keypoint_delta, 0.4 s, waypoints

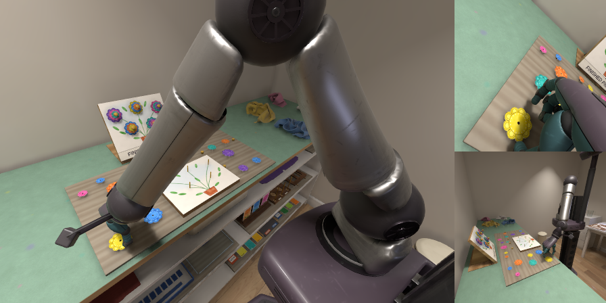R -240 496 322, 0 100 0, -73 0 68, 41, tips 15 8 118, 15 85 118, 6 43 74, -10 40 66, -22 39 60. Base. Camera 542, 5 56 83, 100 -9 0

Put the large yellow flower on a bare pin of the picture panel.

R498532500504500497498500503t499499500i500501500m500500500r500500500l500500500 B500500500
